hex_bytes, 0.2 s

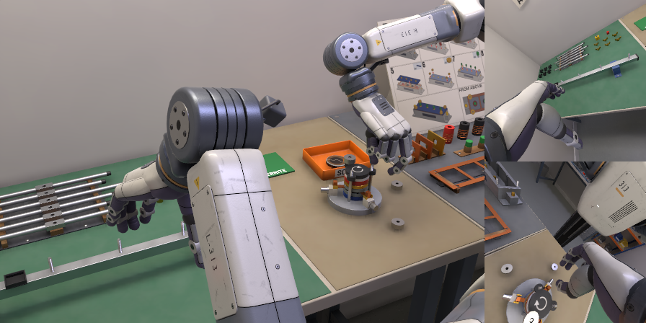R 272 544 927, -1 100 0, 71 1 -71, 28, tips 15 25 124, 24 69 125, 6 68 126, -10 40 66, -21 39 60. L -91 424 544, 0 100 0, 72 0 -70, 96, tips 15 12 123, 21 -106 124, 4 -106 125, -13 -107 122, -28 -104 102. Base. Camera 665, 0 50 86, 100 1 0

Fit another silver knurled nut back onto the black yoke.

7B28F58947F48042FEB59800800800800800800800800800800800800800800800800800800800800800000800800800800800800800800800800800800800800800800800800
